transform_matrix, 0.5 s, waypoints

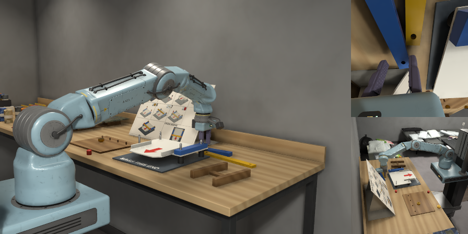R 762 72 41, -1 0 -100, -99 -15 1, 42. Base. Camera -348 -861 379, 71 69 -16, 70 -71 1
matrix: 0.154 -0.988 -0.011 0.762 -0.988 -0.154 0.002 0.072 -0.004 0.011 -1.000 0.041; gripper: 0.042
base: 0.000 0.000 0.000

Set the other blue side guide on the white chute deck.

matrix: 0.156 -0.988 -0.010 0.764 -0.988 -0.156 0.002 0.072 -0.003 0.010 -1.000 0.015
